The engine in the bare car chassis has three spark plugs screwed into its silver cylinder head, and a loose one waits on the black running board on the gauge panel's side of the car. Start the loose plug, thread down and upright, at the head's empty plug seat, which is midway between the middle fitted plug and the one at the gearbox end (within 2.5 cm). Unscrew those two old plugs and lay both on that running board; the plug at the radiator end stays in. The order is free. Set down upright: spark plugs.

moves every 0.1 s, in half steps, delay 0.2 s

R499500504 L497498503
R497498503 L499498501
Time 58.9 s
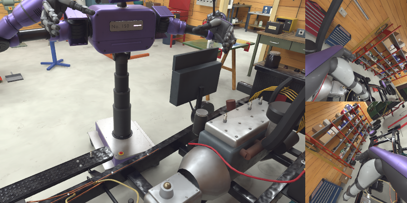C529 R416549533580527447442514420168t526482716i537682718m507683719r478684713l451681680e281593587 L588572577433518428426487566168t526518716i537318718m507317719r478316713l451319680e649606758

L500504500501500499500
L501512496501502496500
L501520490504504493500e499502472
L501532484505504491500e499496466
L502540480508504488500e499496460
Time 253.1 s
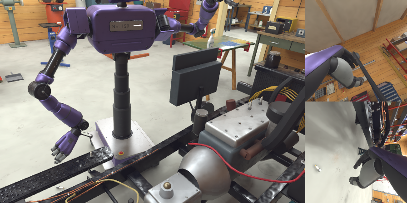C529 R328836607433575501499500400026t526545718i532618720m506576630r483570616l463569604e319681606 L649528674530538412475592531066t526464718i537372720m507373719r478371713l452368691e616614842

R499504501i500501500m498500500e492508509 L499502504
R499514501i500501500m498500500e474520528 L499512504e503476506
R497526503i500501500m498500500e465534538 L499524504e495472517
R496534502i501500500m497500500e465544541 L499534504e494480519
R496544502499498499500e469552542 L500544503e496492513
R499552501e476556543 L501554501e495500512
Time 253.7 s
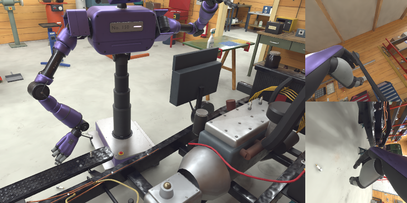C529 R327841608433574502498501400026t526545718i534618720m504576630r483570616l463569604e313688613 L649532674530538412476592531066t526464718i537372720m507373719r478371713l452368691e612613847

R500548503e481552535 L500548506e501506501
R500540503e484548526 L499538507e510512493
R500538500e485544522 L500536506e514512488
R499540501e488546522 L500540503e514512488
R499542501r499500500e491548522 L500540503e514514488
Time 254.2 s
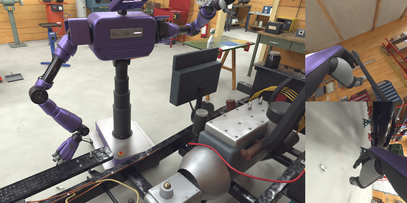C529 R327852608433574501499501400026t526545718i536619720m503576629r483571616l463569604e308699621 L649544674530537412476592531066t526464718i537372720m507373719r478371713l452368691e607616852

R499540504e491546519 L502538504e516518485
R499540501e491546519 L500538506e516520485
R499540501e492548520 L499540504e516520485
R499542501e494548521 L499540504e518522484
R500538503e494546519 L500536503e519522482
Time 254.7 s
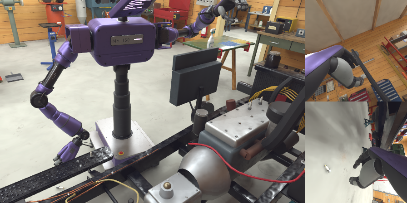C529 R327865608433574501499501400026t526545718i536619720m503576629r482570616l463569604e303714628 L649557674530538412475592531066t526464718i537372720m507373719r478371713l452368691e603623855

R500540500e495548520 L502540504e519522482
R500540500e494548521 L499538504e518524484
R499542501e495550526 L497540506e518526484
R501538501e495548526 L499538504e519526482
R501538501e495548528 L499538504e519524482
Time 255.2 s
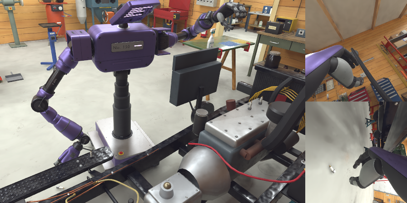C529 R327876608433574501499501400026t526545718i536619720m503576629r482570616l463569604e301726635 L649568674530537412476592531066t526464718i537372720m507373719r478371713l452368691e600630857

R501538499e494548533 L499534504e518522484
R500532500e491546533 L499528507e519520482
R499520499e490536534 L499518507e521512481
R500508497e493522534 L499506507e522502482
R500502497e499510524 Le526498481
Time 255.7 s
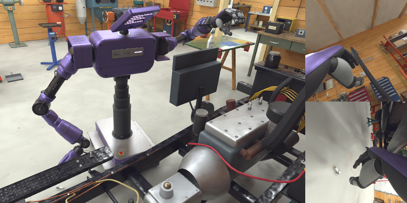C529 R327885608433574502499501400026t526545718i536619720m503576629r482570616l463569604e298736641 L649577674530537412476592531066t526464718i537372720m507373719r478371713l452368691e597635858

hold
L500502503
hold
Rt500503500i498504500m500501501
R500510500t500505500i498495500
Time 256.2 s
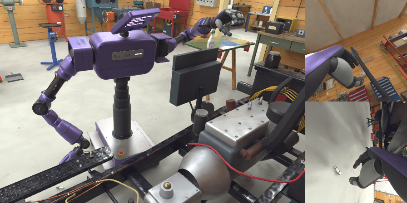C529 R327886607433574501499500400026t526545718i536619720m503576629r482570616l463569604e297738647 L649578674530537412475592531066t526464718i537372720m507373719r478371713l452368691e595634859

R500524500500502500500t500504499i499502499m500501500r500500499
R501538499t500501500i499503500m500501501r500500499
R503546497t500501500i499496499m500501501r499500500
R501552496499502499500t500502500i499501500r500500499
R501558496499502499500t501508498i500495498m500500496r500501496l501500496
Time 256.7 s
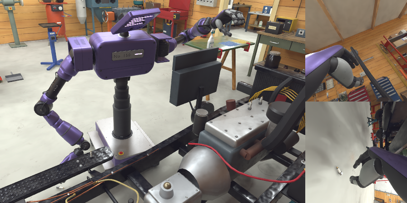C529 R327893607433574501498500400024t526549718i536622720m503576629r482570616l463569604e302742648 L649578674530537412475592531066t526464718i537372720m507373719r478371713l452368691e595634859

R501560499499502499500t501513496i501490497m500499494r500500495
R501558499t501513496i501489497m500499494r500500495l502501495e551530501
R501550499t500508498m500499494r500501495l502501496
R500542500500500497500t500503500m500500494r500501495l501501496
R503532503i499499500m500500494r500501495l501501496
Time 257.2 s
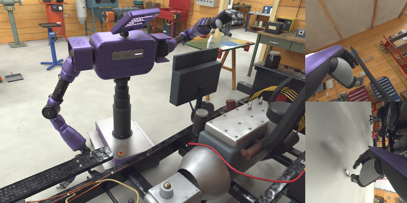C529 R327909606432573502496500400004t528563714i537611717m503575623r482570610l463569599e316751650 L649578674530538412475592531066t526464718i537372720m507373719r478371713l452368691e595634859

R501524499t499486504i496511503m499501510r500499508l500498507
R501516501i495504503
R499508501t499494501i496507501m500501508r500500506l500499506
R499508501t500508498i498499500m500503498r500501496l501501497
Rt501514496i499494498m500501496l502501495
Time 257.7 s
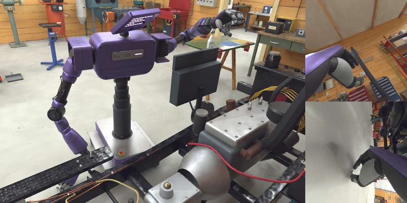C529 R328916606433574503496500400016t526552717i534615718m503573626r482570615l462568603e321754651 L649578674530537412475592531066t526464718i537372720m507373719r478371713l452368691e595634859

Ri500494499m500500494r500500495l502501496
Rm500500494r500501495l501501496
Rm500500494r500501495l501501496
Rm500500495r500501495l500501496
Rm500501496r500501495l500501496
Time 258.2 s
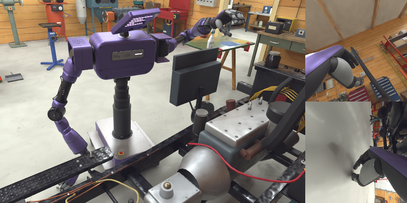C529 R328916605433574502496499400001t528566714i533612717m504574617r482571607l463570597e321754651 L649578674530537412475592531066t526464718i537372720m507373719r478371713l452368691e595634859

Ri499498500m500502497r500501495l500501496
Rm500502498r500501496l500501496
Ri498497500m500502498r500502497l500501497
Rm499502498r500502498l500502498
Rm499502498r500502498l500501499
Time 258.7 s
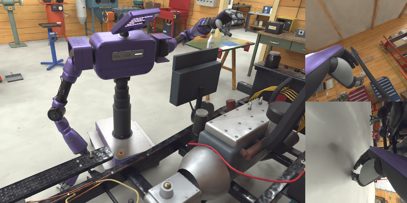C529 R328916605433574501496499400001t528566713i532612717m504576612r483572600l462572591e321754651 L649578674530537412475592531066t526464718i537372720m507373719r478371713l452368691e595634859

Rt500503501i499499500m499502498r500502497l500501498
R499500504494500500500t499497502i498504501m500502497r500502497l499501498
R499500504489500500500t499498502i498503501m500501498r500502498l500501499
R499500504489500500500t499499501i498501500m500501500r500501500
R499498501t500501500m500500501l501499501
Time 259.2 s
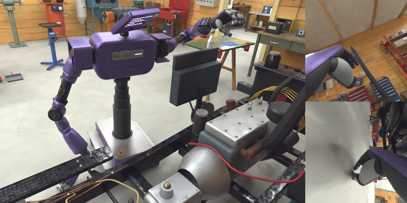C529 R328917606433574499496495400005t527565715i529614718m504579608r482576596l460574587e323755653 L649578674530537412475592531066t526464718i537372720m507373719r478371713l452368691e595634859

Ri499498500
Rt500501500r501500501
Rl500500501
Rt499494502i498503501m499497516r501495514l501496512
Rt499497502i498500501m499497522r501495519l501495516
Rt500498502
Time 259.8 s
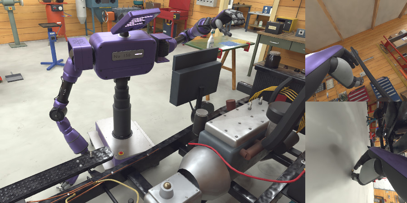C529 R328916606433574497496492400005t526566716i528617719m504577611r483574600l460572591e324755654 L649578674530537412475592531066t526464718i537372720m507373719r478371713l452368691e595634859

Ri499494499r500500507
Rt501502501l501500501
Rt501503500i499492499m501505506r499500500
Ri498498499l501500500
Rt501504500i499499499l501500500
Ri499498499
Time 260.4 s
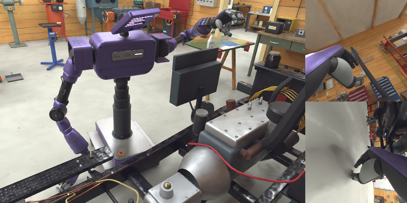C529 R328916606433574497496493400009t526565718i529628720m504572625r483571616l462568604e324755654 L649578674530537412475592531066t526464718i537372720m507373719r478371713l452368691e595634859

Ri499500500l501500500
Rt501504500i499501500
Rt501504500m499503503
Rt501505499i498500499
Rt501502498i498497499
Rt501504498i498493499m500502498r500500496l501500497
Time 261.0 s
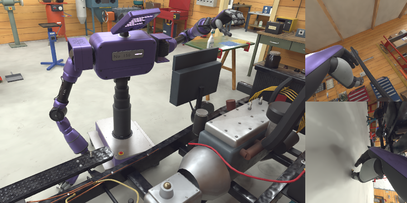C529 R328916606433574497496493400009t525570718i530635720m504574628r483571616l463568604e324755654 L649578674530537412475592531066t526464718i537372720m507373719r478371713l452368691e595634859

Rt501506498i499489499m500500494r500500495l501501495
Ri499490499m500499494r500500495l502501495
Rm500500494r500500495l501501496
Rt500502499m500500494r500501495l501501496
Ri499497500m500500494r500501495l501501496
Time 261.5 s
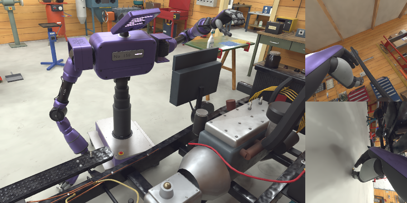C529 R328916606433574497496493400000t527577716i530627719m504574621r483570610l463569599e324755654 L649578674530537412475592531066t526464718i537372720m507373719r478371713l452368691e595634859

Rt500501500m500500495r500501495l500501496
Rt500501500m500501496r500501495l500501496
Rt499490503i498504501m500501501r500500499l500499500
Rt499494503i498499501m499502516r500499512l500497511
Rr500499513
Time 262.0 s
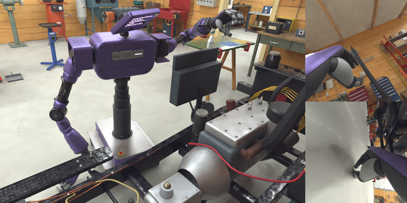C529 R328916606433574497496493400000t527578715i528623719m504575613r483572603l463571593e324755654 L649578674530537412475592531066t526464718i537372720m507373719r478371713l452368691e595634859

hold
Rt500496500i499489499m499503506l501500502
R499496501t502479499i499486500m499502503
R499492501t503476498i499486499
R500484500t500476499i499487499m500502503
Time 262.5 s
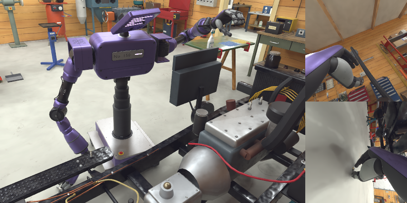C529 R328916606433574497496493400005t526571718i529631720m503573625r483570615l463568604e323755654 L649578674530537412475592531066t526464718i537372720m507373719r478371713l452368691e595634859

R499476499t498489501m501502503r499500501
R498476496500504500500t498497501m501504505
R500480494503510500500m501502503
R502486489506516500500i499490499m500504505
R499488486506522500500i500490499m500502503e512502478
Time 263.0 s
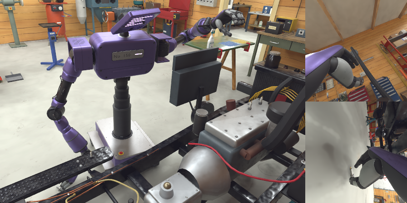C529 R328912606433575499494493400028t526546718i529627720m503571624r482570615l463568604e318752653 L649578674530537412475592531066t526464718i537372720m507373719r478371713l452368691e596635859

R501492487506522500500m500504505
R502492489506518500500m500502503
R503494491506514500500i498491499m500504505
R501494493503512500500m500502503
R500496497501508501500m500504505
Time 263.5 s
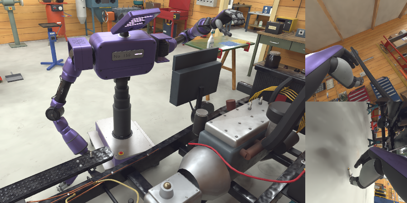C529 R328909604435575514477498403026t526546717i530626720m503571624r482570616l463568604e319752649 L649578674530537412475592531066t526464718i537372720m507373719r478371713l452368691e595635859

Rm500503503
R500498500m500504505
R499498499500500500500m500503503
Ri499491499m500504505
Rm500502503
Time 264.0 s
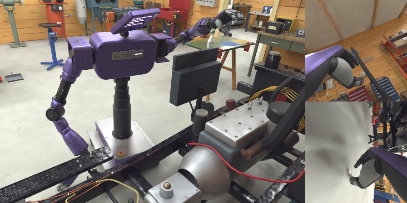C529 R328909603436574518472500404026t526546717i530626720m503571624r482570616l463568604e320752649 L649578674530537412475592531066t526464718i537372720m507373719r478371713l452368691e596634859

Rm499504505
Rm499502503
Rm499504505
Rm500502503
Rm500504505
Ri499492499m500503503
Rm500504505r499500500
Rm500503503
Rm500504505
Rm500502503
Rm500504505
Rm500502503
Ri499492499m500504505
Rm500503503
Rm500504505
Rm500502503
Rm500504505
Rm500502503
Ri499493499m500504505
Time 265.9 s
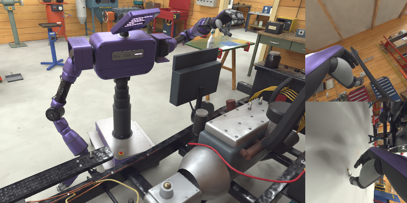C529 R328909603436574519472500404025t526546717i532624720m502571624r481570616l462568604e320752648 L649578674530537412475592531066t526464718i537372720m507373719r478371713l452368691e595634859

Rm500503503
Rm500504505
Ri499493499m500502503r499500500
Rm500504505
Ri502494500m498503503
Rt500492502i502503502m499503510r499499502
Rt500472504i501520503m500510539r499498525l502496509
Rt500456503i504545501m501547579r497518569l502503549
Rt500446497i505543498m501596584r496572591l495547582
Ri502520497m497604556r495612565l487597568
Rt500479496i502512497m493555514r494590525l488598526
